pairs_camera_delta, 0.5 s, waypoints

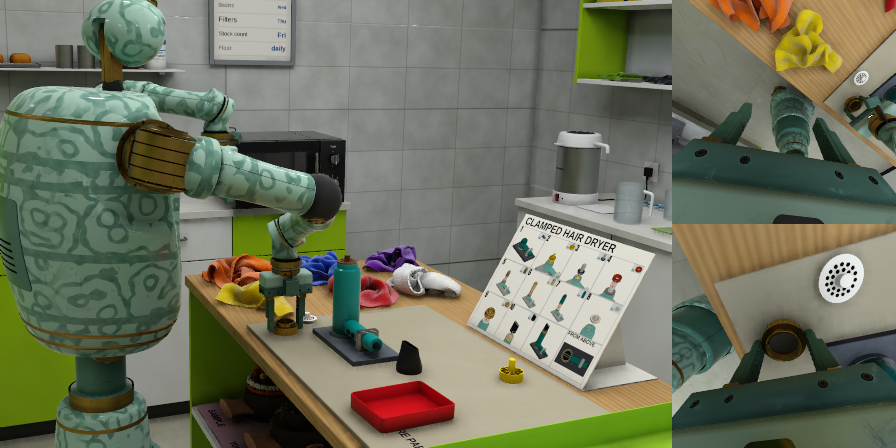R -114 225 1909, -2 98 20, 92 -6 39, 57. L -290 -70 2053, -3 98 20, 74 16 -65, 86. Base. Camera 647, 3 -98 -21

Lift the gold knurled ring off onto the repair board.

R: position x=+0 y=+3 z=+0 rotation rx=+0.1 ry=-0.1 rz=-0.1 grip=+14 | L: position x=+0 y=+0 z=+0 | base forward=+0 left=+0 turn_left=+0.0
